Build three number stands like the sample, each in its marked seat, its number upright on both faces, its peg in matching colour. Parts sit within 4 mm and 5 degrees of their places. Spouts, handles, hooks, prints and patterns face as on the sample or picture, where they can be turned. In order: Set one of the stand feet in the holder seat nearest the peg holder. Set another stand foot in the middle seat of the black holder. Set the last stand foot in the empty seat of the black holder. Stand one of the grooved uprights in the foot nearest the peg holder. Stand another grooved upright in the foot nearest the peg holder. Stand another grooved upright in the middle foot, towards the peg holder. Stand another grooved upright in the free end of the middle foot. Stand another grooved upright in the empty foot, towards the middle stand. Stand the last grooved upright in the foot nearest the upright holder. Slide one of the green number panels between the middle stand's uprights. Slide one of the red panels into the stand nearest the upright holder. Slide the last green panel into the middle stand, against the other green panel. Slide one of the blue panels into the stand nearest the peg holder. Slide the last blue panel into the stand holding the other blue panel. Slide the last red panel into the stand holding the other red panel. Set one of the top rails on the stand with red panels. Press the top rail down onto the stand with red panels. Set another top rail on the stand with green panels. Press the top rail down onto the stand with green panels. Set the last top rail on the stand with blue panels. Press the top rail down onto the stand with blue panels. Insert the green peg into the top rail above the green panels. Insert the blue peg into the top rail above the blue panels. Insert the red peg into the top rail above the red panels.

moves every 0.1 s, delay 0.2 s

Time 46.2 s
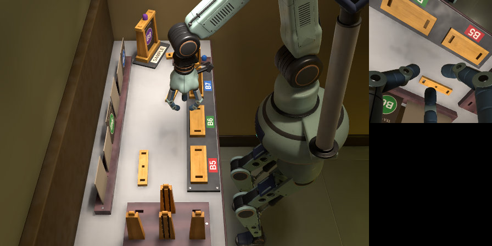C549 R496720461500600502501502400035t500475647i522513646m478513647e564609485

R488501436
R488501437
R488501437
R488501438
R488501438
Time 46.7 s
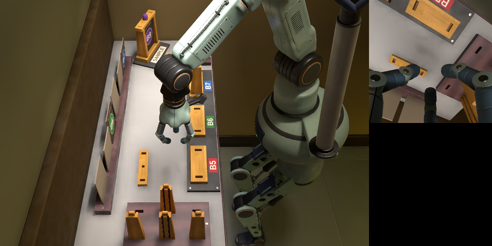C549 R489720427500600501501501400035t500475647i522513646m478513647e551615472

R489502446
R491504457
R494511472
R497519486
R499530495
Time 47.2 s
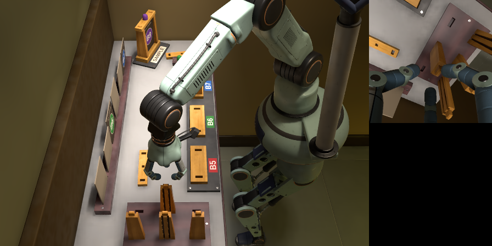C549 R484721397500600501501501400035t500475647i522513646m478513647e541627454

R500540499
R500545500
R500546501
R500539500
R500530500
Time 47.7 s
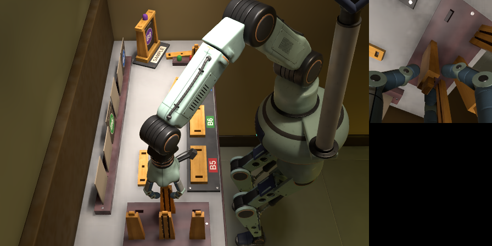C549 R483738393500600501501501400035t500475647i522513646m478513647e536634448

R500518500
R500508501
R500503500
hold
hold
